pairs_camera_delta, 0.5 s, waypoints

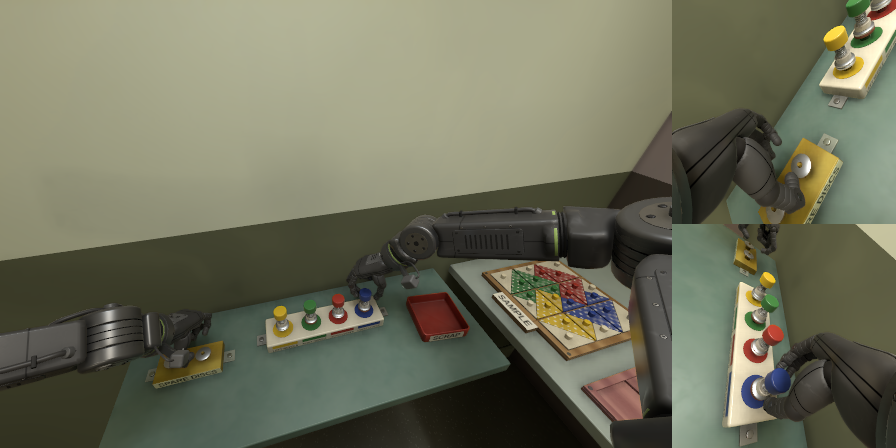R 70 159 610, 3 83 56, -94 -16 29, 33, tips 13 17 105, 20 62 105, 5 61 105, -9 34 52, -19 33 46. L -274 245 532, 0 83 56, -14 56 -82, 24, tips 13 -14 91, 13 -65 92, 5 -37 63, -8 -34 56, -18 -32 50. Base. Camera 1320, 0 -83 -56

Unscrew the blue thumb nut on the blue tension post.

R: position x=-3 y=-1 z=-2 rotation rx=+0.8 ry=+51.5 rz=+36.9 grip=-1 thumb thumb_x=+0 thumb_y=+0 thumb_z=+0 index index_x=+0 index_y=+0 index_z=+0 middle middle_x=+0 middle_y=+1 middle_z=+0 ring ring_x=+0 ring_y=+0 ring_z=+2 little little_x=+1 little_y=+0 little_z=+3 | L: position x=+0 y=+0 z=+0 grip=-1 thumb thumb_x=+0 thumb_y=-1 thumb_z=-1 index index_x=-1 index_y=+1 index_z=+0 middle middle_x=+0 middle_y=+0 middle_z=+0 ring ring_x=+0 ring_y=+0 ring_z=+0 little little_x=+0 little_y=+0 little_z=+0 | base forward=+0 left=+0 turn_left=+0.0
